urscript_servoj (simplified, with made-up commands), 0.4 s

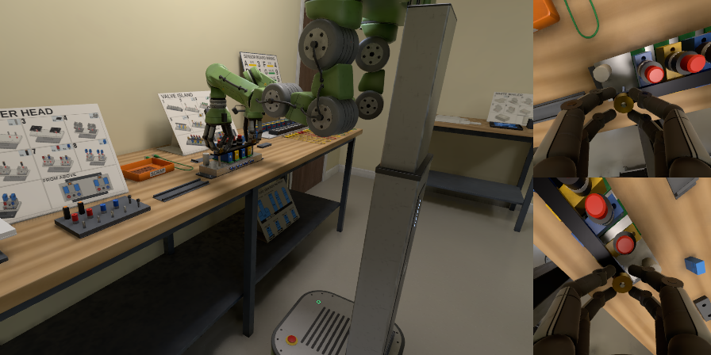R joints -13 -4 71 50 111 158 159, 517 -100 101, 0 0 -100, 81 -58 0, 16, tips 18 -16 147, 18 16 147, -18 17 147, -18 -17 147. L joints -11 -11 96 20 130 134 -147, 516 116 104, 0 0 -100, -31 -95 0, 16, tips 18 16 147, 18 -16 147, -18 -16 147, -18 16 147. Torso joints 716. Base. Camera -239 965 397, 50 -80 -34, -84 -55 4
right: servoj([-0.2207, -0.0753, 1.2346, 0.8732, 1.9414, 2.7569, 2.7828])
right: rq_move(222)
right: set_thumb([0.018, -0.016, 0.147])
right: set_index([0.018, 0.016, 0.147])
right: set_middle([-0.018, 0.017, 0.147])
right: set_ring([-0.018, -0.017, 0.147])
left: servoj([-0.1864, -0.1910, 1.6836, 0.3503, 2.2714, 2.3389, -2.5652])
left: rq_move(222)
left: set_thumb([0.018, 0.016, 0.147])
left: set_index([0.018, -0.016, 0.147])
left: set_middle([-0.018, -0.016, 0.147])
left: set_ring([-0.018, 0.016, 0.147])
set_torso([0.716])
set_base([0.000, 0.000, 0.0000])

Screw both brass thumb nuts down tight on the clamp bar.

right: servoj([-0.2207, -0.0932, 1.3390, 0.7788, 1.9602, 2.7360, 2.5206])
right: set_index([0.018, 0.017, 0.147])
right: set_middle([-0.018, 0.016, 0.147])
right: set_ring([-0.018, -0.016, 0.146])
left: servoj([-0.1856, -0.1715, 1.6237, 0.4669, 2.1778, 2.4711, -2.0045])
